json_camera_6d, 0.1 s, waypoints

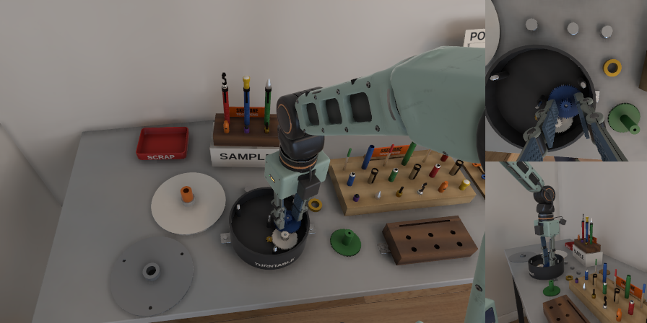R 95 111 727, 1 65 76, 89 -35 28, 30. Base. Camera 695, -2 -65 -76
{"arm": {"position": [0.095, 0.111, 0.727], "rotation": [-0.447, -0.675, 0.586, 0.894, -0.348, 0.281], "gripper": 0.030}, "base": [0.000, 0.000, 0.000]}

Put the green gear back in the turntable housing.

{"arm": {"position": [0.095, 0.092, 0.705], "rotation": [-0.447, -0.675, 0.587, 0.895, -0.348, 0.281], "gripper": 0.030}, "base": [0.000, 0.000, 0.000]}
